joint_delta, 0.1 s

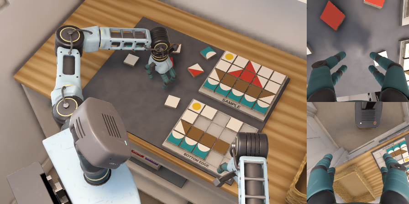R joints -28 134 56 115 -48 88 146, 371 -176 335, 0 0 -100, 0 100 0, 112, tips 19 -66 131, 19 66 131, -19 66 131, -19 -66 131. L joints 94 73 -108 95 -90 76 -53, 462 411 75, 0 0 -100, 27 -96 0, 53, tips 18 34 130, 19 -35 131, -19 -35 131, -19 35 131. Torso joints 700. Base. Camera -40 -525 1509, 25 50 -83, 87 -49 -4

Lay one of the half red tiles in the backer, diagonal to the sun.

R497508502495502498501500 L498498500492503497494499t500499500i500500500m500500500r500500500 B507521477
